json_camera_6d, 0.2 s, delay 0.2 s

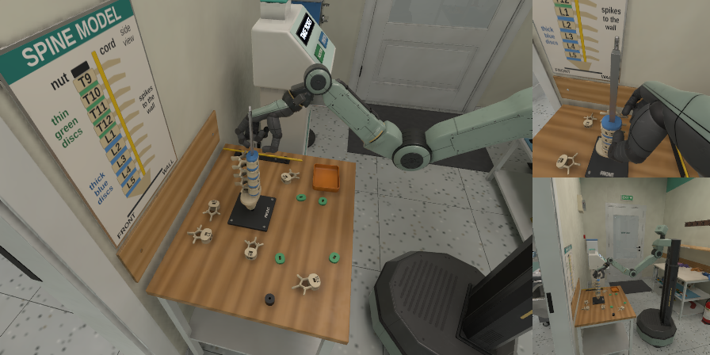R -31 -79 868, -20 93 31, -92 -29 27, 22, tips 22 28 129, 23 85 131, 8 52 88, -13 49 78. Base. Camera 825, -1 -71 -71
{"arm": {"position": [-0.031, -0.079, 0.868], "rotation": [-0.341, 0.227, -0.912, -0.918, -0.292, 0.270], "gripper": 0.022, "thumb": [0.022, 0.028, 0.129], "index": [0.023, 0.085, 0.131], "middle": [0.008, 0.052, 0.088], "ring": [-0.013, 0.049, 0.078]}, "base": [0.000, 0.000, 0.000]}

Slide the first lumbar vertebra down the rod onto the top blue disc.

{"arm": {"position": [0.020, -0.075, 0.843], "rotation": [-0.508, 0.152, -0.848, -0.805, -0.436, 0.404], "gripper": 0.032, "thumb": [0.021, 0.020, 0.132], "index": [0.021, 0.092, 0.133], "middle": [0.008, 0.052, 0.089], "ring": [-0.013, 0.049, 0.079]}, "base": [0.000, 0.000, 0.000]}
